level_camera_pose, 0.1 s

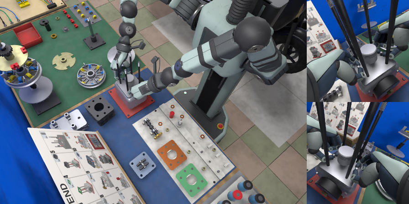R -92 777 540, 31 87 -38, -77 0 -63, 2, tips 14 28 90, 16 47 92, 5 37 57, -8 35 51. L -49 779 482, -27 87 42, 83 0 55, 1, tips 15 -28 91, 15 -47 92, 6 -37 56, -8 -35 50. Base. Camera 880, 3 88 48, 100 -4 0
R477694385531587462423500437002t500500500i500500500m500500500r500500500 L488695370473587542583500555001t500500500i500500500m500500500r500500500 B500500500

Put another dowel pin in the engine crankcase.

R477694385531587462423500437005t500496500i500503500m500500499 L488695370473587542583500555004t500503500i499497500m500500501
